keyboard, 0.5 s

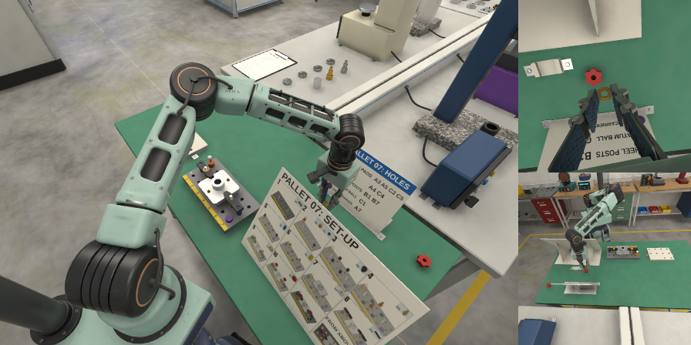R 198 697 461, 0 100 0, -69 0 72, 23. Base. Camera 1655, -1 77 64, 100 2 0

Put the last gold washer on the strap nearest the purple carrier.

> a91 r21 w63 q25 x23
